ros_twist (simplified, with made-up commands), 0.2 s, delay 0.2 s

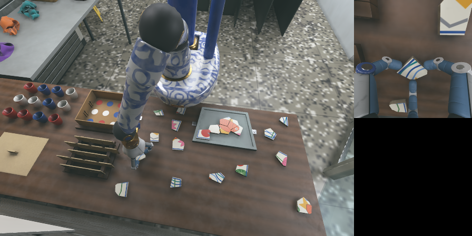R 449 -104 10, -1 -1 -100, 41 91 -1, 50, tips 0 -33 134, 28 16 134, -28 16 134. Base. Camera 684 108 753, -52 -8 -85, -15 99 0

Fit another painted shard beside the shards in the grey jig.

twist: {linear: {x: 0.000, y: 0.000, z: 0.000}, angular: {x: 0.00, y: 0.00, z: 0.00}}
gripper: {position: 0.048}
thumb: {thumb_x: 0.000, thumb_y: 0.013, thumb_z: -0.008}
index: {index_x: -0.011, index_y: -0.005, index_z: -0.005}
middle: {middle_x: 0.011, middle_y: -0.006, middle_z: -0.005}
cmd_vel: {linear: {x: 0.000, y: 0.000}, angular: {z: 0.00}}
